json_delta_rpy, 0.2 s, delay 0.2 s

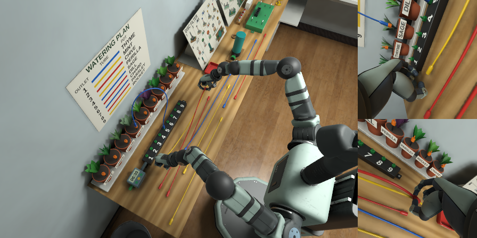R 596 -340 115, -13 19 -97, 97 -19 -17, 1, tips 13 29 90, 20 46 92, 6 38 53, -8 35 47. L 612 140 41, 4 34 -94, -99 11 -1, 10, tips 14 -23 91, 15 -55 92, 5 -37 63, -8 -34 56. Base. Camera 371 397 1151, 23 -42 -88, -89 -46 -1

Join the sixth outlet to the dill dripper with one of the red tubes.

{"right": {"grip": 0.00}, "left": {"position": {"x": 2.6, "y": -6.2, "z": 0.4}, "rotation": {"roll": 0.3, "pitch": 0.2, "yaw": -0.7}, "grip": 0.13}}
